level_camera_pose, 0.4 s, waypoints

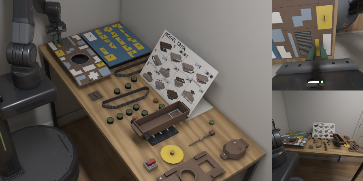R -403 1229 1726, 0 100 -1, -83 0 -56, 17. Base. Camera 2102, 4 68 73, 100 -5 0
R399807682500600499417500444017 B500500500

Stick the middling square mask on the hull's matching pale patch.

R402802683500600500417500444017
